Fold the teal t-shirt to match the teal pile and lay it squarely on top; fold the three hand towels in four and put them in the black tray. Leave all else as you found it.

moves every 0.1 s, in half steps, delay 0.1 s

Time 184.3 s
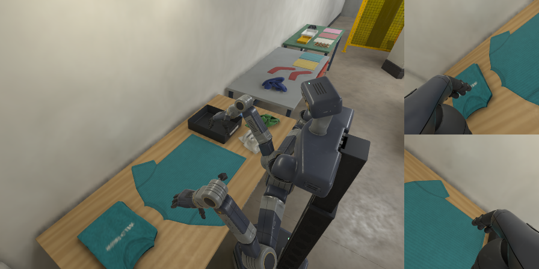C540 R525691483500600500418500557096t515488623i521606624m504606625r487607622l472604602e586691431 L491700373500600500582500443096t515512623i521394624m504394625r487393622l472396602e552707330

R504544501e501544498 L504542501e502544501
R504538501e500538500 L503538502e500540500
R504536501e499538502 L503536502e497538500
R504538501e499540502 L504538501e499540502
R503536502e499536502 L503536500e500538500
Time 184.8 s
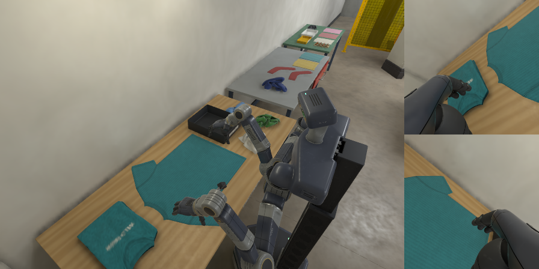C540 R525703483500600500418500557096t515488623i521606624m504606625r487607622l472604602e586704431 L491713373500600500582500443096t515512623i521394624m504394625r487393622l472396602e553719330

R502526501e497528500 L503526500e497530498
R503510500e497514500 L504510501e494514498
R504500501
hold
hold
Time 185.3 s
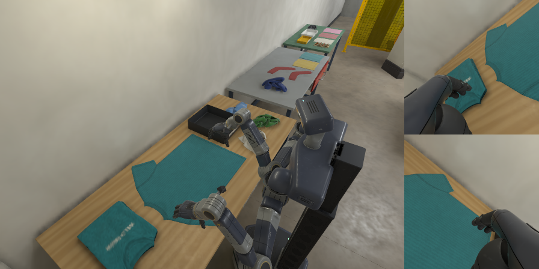C540 R525708483500600500418500557096t515488623i521606624m504606625r487607622l472604602e586710431 L491717373500600500582500443096t515512623i521394624m504394625r487393622l472396602e552725330

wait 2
R502498501
R501494506500500503500
R499486512501500508500e492506511
R496476519503500512500e486510519
R492470527504502515500e482508524
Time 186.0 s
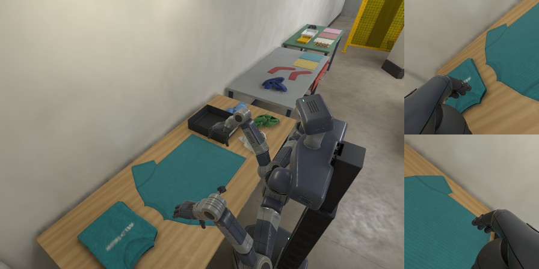C540 R524706484497600501418497557096t515488623i521606624m504606625r487607622l472604602e585710432 L491717373500600500582500443096t515512623i521394624m504394625r487393622l472396602e552725330

R490462530504502518500e479508527
R490452533506500522500e475512536
R492444537509498527500e472516547
R493438540513498530500e473514549
R494432538515496529500e471518558
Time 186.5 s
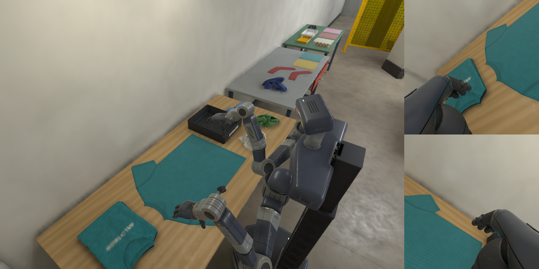C540 R520695493479597507420478556096t515488623i521606624m504606625r487607622l472604602e579713442 L491717373500600500582500443096t515512623i521394624m504394625r487393622l472396602e552725330

R497428533518494529500e470518565
R499426527523492530500e474518571
R503426520525488529500e478522576
R504430511529484527500e480522586
R504438501535482524500e486522592
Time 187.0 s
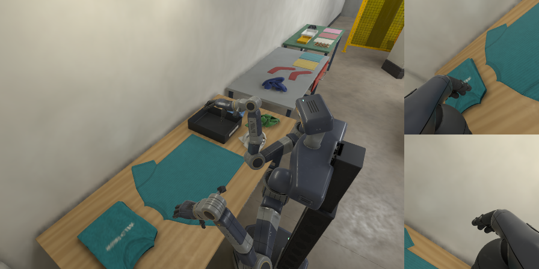C540 R517674502452585523427447543096t515488623i521606624m504606625r487607622l472604602e571717460 L491717373500600500582500443096t515512623i521394624m504394625r487393622l472396602e552725330

R506450489537480521500e494522598
R506464479538478516500e501522601
R507482475538478509500e509520604
R505500476535480504500e516516608
R506518482530482500500e527514611
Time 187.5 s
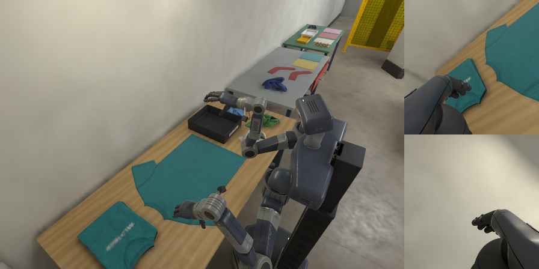C540 R517662499434564539432427505096t515488623i521606624m504606625r487607622l472604602e570723488 L491717373500600500582500443096t515512623i521394624m504394625r487393622l472396602e552725330

R508530493524486495500e534510608
R508538509516492495500e542506604
R510544523509496494500e551504601
R515550534503500492500e559498597
R516556542499504492500e565496590
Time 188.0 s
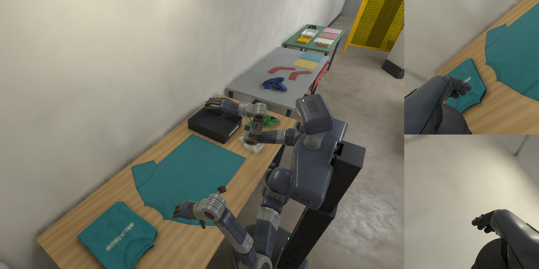C540 R518671499432558545430431483096t515488623i521606624m504606625r487607622l472604602e581725517 L491717373500600500582500443096t515512623i521394624m504394625r487393622l472396602e552725330

R518564546496506489500e573494586
R523572550494508485500e580492580
R526578552490510483500e582490570
R533586553487510480500e587492561
R539590552483512480500e590494553
